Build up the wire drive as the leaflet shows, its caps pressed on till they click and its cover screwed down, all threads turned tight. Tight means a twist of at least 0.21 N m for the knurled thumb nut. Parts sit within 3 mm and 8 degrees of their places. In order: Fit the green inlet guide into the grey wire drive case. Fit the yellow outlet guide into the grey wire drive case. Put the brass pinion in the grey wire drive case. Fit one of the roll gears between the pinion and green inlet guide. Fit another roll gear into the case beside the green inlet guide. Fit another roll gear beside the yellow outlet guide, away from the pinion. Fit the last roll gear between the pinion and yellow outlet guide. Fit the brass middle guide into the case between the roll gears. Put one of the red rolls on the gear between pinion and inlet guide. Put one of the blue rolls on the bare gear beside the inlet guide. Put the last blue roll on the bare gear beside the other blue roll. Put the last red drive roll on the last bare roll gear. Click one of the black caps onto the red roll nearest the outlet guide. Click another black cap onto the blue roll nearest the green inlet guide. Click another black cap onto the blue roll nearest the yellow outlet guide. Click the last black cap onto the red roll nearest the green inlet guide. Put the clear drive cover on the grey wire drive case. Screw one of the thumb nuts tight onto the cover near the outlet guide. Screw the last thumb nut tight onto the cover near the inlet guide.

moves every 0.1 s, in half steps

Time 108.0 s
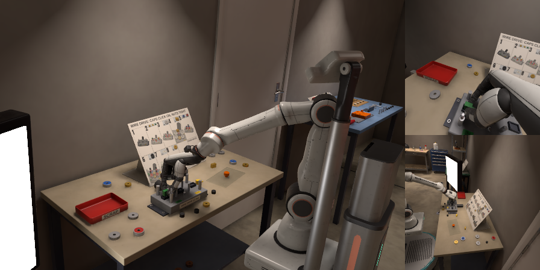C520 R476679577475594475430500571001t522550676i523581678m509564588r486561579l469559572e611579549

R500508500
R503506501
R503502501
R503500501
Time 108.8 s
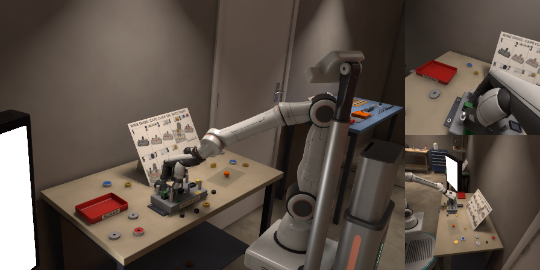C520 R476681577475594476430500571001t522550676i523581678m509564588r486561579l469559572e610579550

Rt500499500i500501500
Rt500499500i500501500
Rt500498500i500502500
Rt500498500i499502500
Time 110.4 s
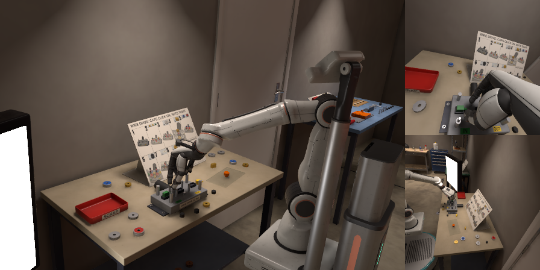C520 R482671579474596490463500593009t522545676i522588678m509562604r486557593l469556584e614579550

R531482514505554488500l501499501
R532488516504554486500
R532492519501554486500
R531494521498554485500
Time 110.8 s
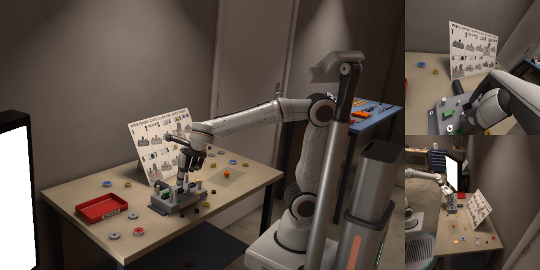C520 R489668584480598501504500600009t522545676i522588678m509562605r486557594l470555584e607579551

R532494523498554485500
R530496524498552485500
R528498528496554486500
R527500531495554487500
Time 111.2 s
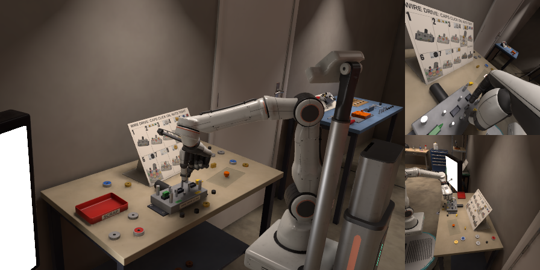C520 R496667589489599504542501591009t522545676i522588678m509562605r486557594l470555584e595579551

R528502532495554487500
R527502535493556488500
R524502537491554489500
R520502539491554489500
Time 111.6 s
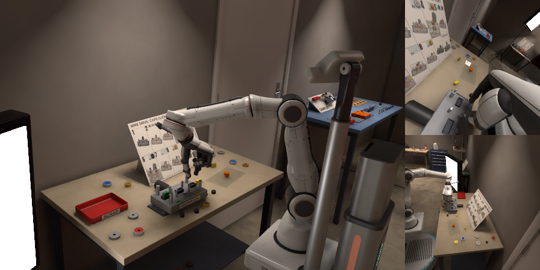C520 R501667596498600502575501566009t522545676i522588678m509562605r486557594l470555584e583582554

R520502539490554490500
R519504540489554493500
R519504545489554493500
R516506544487552494500
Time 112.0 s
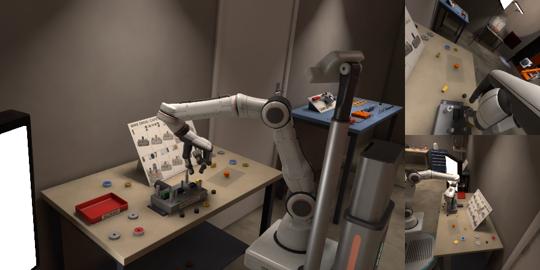C520 R505667605502600494595500532009t522545676i522588678m509562605r486557594l470555584e572586561

R516506544488554495500
R514508545487554498500
R512508544488552500500
R512510544488554500500
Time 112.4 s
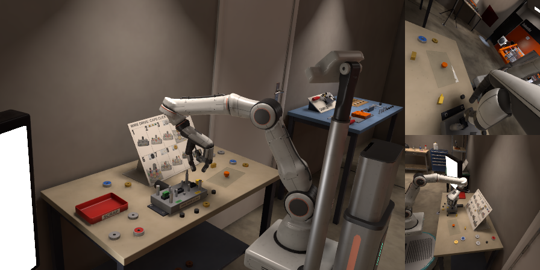C520 R507669613499599485600500491009t522545676i522588678m509562605r486557594l470555584e565591571

R511510542488554503500
R509512543489552504500
R508512542489552504500
R507514540490554506500
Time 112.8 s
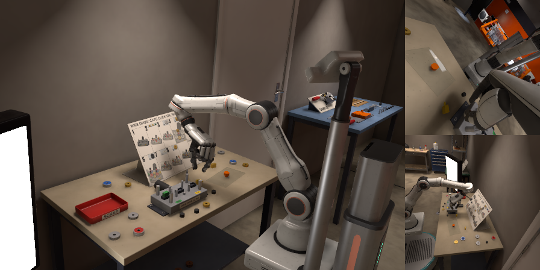C520 R508672621491597479591500458009t522545676i522588678m509562605r486557594l470555584e564596582

R504516539491554508500
R505520536492554509500
R505524532492552509500
R504526528493552511500
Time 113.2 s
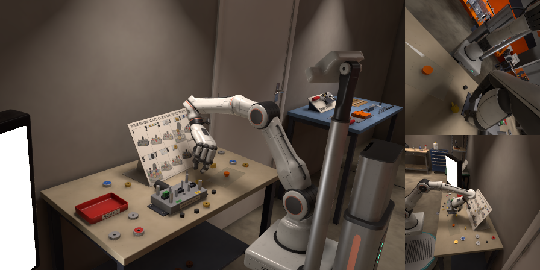C520 R508677630476595479562499422009t522545676i522588678m509562605r486557594l470555584e567598590

R505532520495552512500
R503526512497546511500
R500514504498526508500
hold
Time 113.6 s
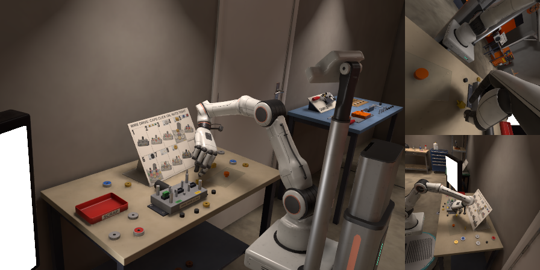C520 R508682632466593484540499408009t522545676i522588678m509562605r486557594l470555584e573596592

R501498497502500503500
hold
hold
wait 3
R502500496
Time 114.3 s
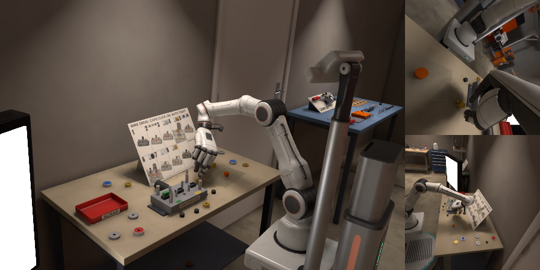C520 R508682632466593485540500408009t522545676i522588678m509562605r486557594l470555584e573595592

hold
hold
hold
R509514495500502500500
R515530489
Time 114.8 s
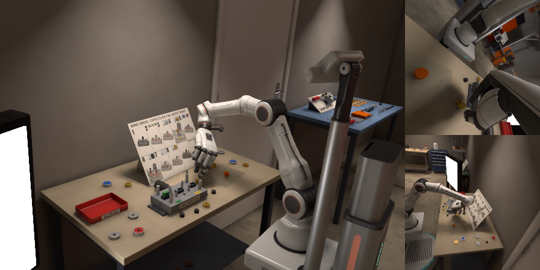C520 R508683632466593485540500408009t522545676i522588678m509562605r486557594l470555584e574595591

R511530491500502500500
R505522497
R502520499
R502520499
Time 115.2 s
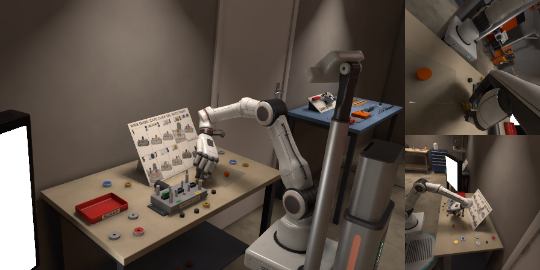C520 R510689631466593485539500408009t522545676i522588678m509562605r486557594l470555584e574595592

R502520499
R502518499
R502510499
hold
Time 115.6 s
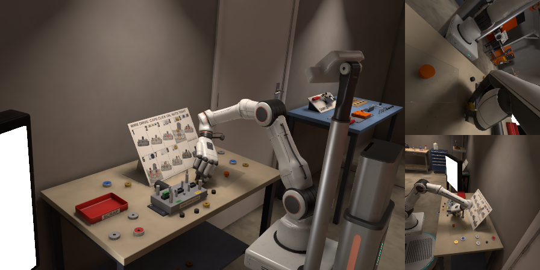C520 R509693631466593485539500408009t522545676i522588678m509562605r486557594l470555584e573596592

hold
Rt499504500i500496500
Rt500504500
Rt500504500i501495500
Rt500504500i501494500
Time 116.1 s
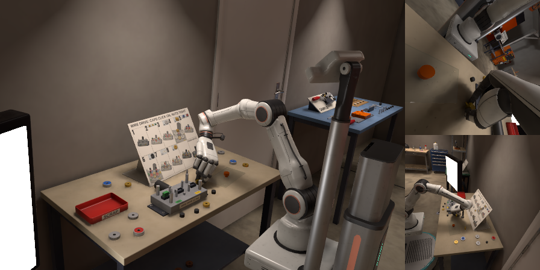C520 R510693630466593485539499408005t521548676i522586679m509562605r486557594l470555584e573596592

Rt500504500i501494500
Rt500504500i501493499
Rt500499500i501493499
R500498500t501506498i502489497m500500499r500500499l500500499
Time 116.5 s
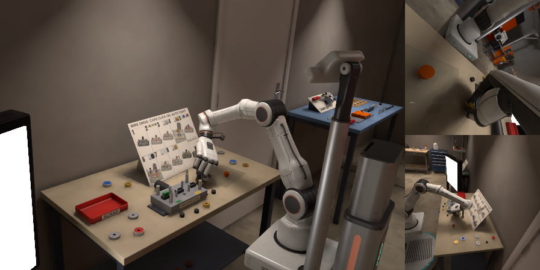C520 R510692630466593485539499408001t521551677i522583679m509562605r486557594l470555584e573596592

R502488499t501513495i503483494m500499495r500500496l501500496
R502476499503492501500t502518494i503484494
R502468499501480502500t501511497i501491497m500500495r500500496l501501496
R500472500500466500500t501510497i501492497m500500495r500500496l501501496
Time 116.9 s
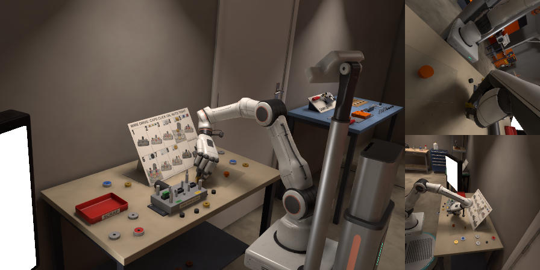C520 R510689630466593484543500410000t522551676i523580678m509561601r486557590l470555581e573596592

R498480501501454497500t501511497i501489497r500500496
R497484499501448497500t501513496i502487496m500500496r500501496l500501497
R497484499499446498500t502515496i503485495m500500496r500501496l500501497
R499484498500446500500t502517495i503483494m500500496r500501496l500501497
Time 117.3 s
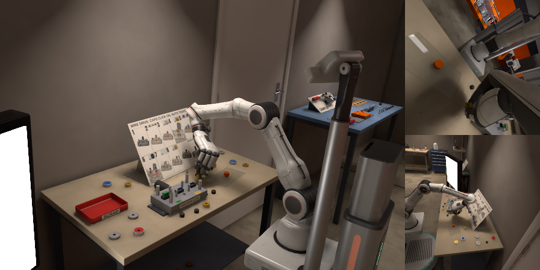C520 R510685630473593474571500429000t521551676i523581679m509562595r486557585l470557577e566600593

R498486497502446499500t502519494i503482493m500500496r499501496l500501497
R497484495501444497500m500501496
R495484496501444497500r499502498l500501498
R498486497501446497500m500502498l500501499
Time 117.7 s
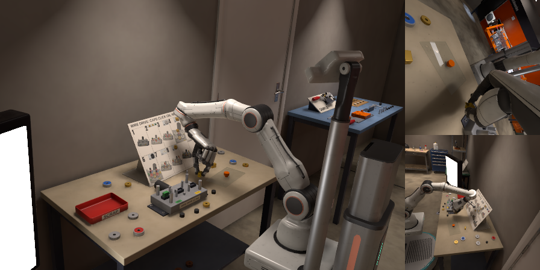C520 R510681630486593465593501463000t521551676i523581678m509563590r486558581l469558573e561602591

R499484494502446499500
R498484492500446500500r500502499
R499484494500446500500
R498484492502444499500
